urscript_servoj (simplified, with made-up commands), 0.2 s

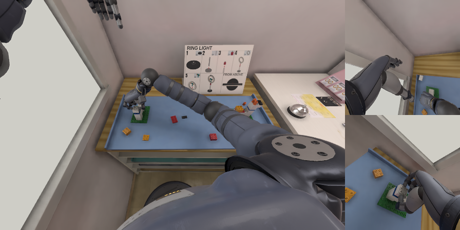R joints 51 19 -48 90 60 -76 -15, 562 -8 946, 0 0 -100, 43 90 0, 16, tips 17 25 107, 18 67 108, 6 45 63, -10 42 56, -22 42 51. L joints 115 -7 -76 41 67 -96 55, 649 -45 1311, 0 0 -100, -98 -18 0, 96, tips 15 12 123, 21 -106 124, 4 -106 125, -13 -107 122, -28 -104 102. Torso joints 726. Head -24 53. Camera 118 -30 1429, 55 -24 -80, -40 -92 0
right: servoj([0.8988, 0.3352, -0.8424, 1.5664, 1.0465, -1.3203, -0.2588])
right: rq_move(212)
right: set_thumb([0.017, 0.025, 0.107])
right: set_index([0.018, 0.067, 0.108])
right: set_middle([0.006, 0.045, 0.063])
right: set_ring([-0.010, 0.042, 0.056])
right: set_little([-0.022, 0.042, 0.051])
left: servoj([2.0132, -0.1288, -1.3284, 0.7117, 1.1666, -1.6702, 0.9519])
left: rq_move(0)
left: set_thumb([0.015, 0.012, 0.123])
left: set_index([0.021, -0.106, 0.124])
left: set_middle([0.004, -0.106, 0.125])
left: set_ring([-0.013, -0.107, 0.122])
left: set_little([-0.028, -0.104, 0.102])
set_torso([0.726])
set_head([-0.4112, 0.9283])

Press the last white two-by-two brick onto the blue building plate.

right: servoj([0.8935, 0.3348, -0.8447, 1.5619, 1.0433, -1.3133, -0.2628])
right: rq_move(253)
right: set_thumb([0.017, 0.032, 0.103])
right: set_index([0.019, 0.057, 0.104])
right: set_ring([-0.010, 0.042, 0.057])
right: set_little([-0.021, 0.042, 0.050])
